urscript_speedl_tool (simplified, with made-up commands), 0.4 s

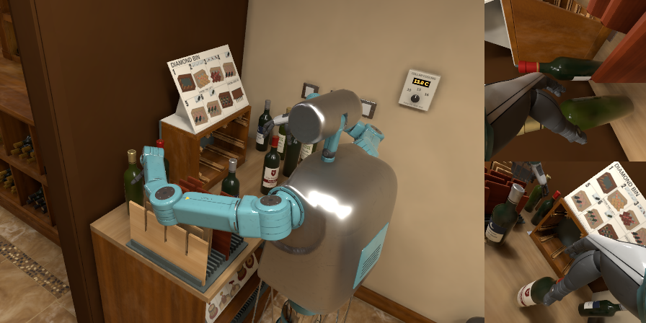R 220 735 1405, -7 99 10, -96 -10 27, 96, tips 15 -8 124, 21 102 125, 4 103 125. L -321 849 1224, -58 80 14, -24 0 -97, 95, tips 15 8 124, 21 -102 125, 4 -102 125. Base. Camera 1053, 5 52 85, 100 -10 0

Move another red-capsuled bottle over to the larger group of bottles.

right: speedl(in_tool([0.026, 0.014, 0.084, 0.18, -0.64, 0.09]), a=5)
right: rq_move(0)
right: set_thumb([0.000, 0.000, 0.000])
right: set_index([0.000, 0.000, 0.000])
right: set_middle([0.000, 0.000, 0.000])
left: speedl(in_tool([0.002, 0.000, -0.044, 0.00, 0.00, 0.00]), a=5)
left: rq_move(2)
left: set_thumb([0.000, 0.000, 0.000])
left: set_index([0.000, 0.000, 0.000])
left: set_middle([0.000, 0.000, 0.000])
set_base([0.000, 0.000, 0.000])
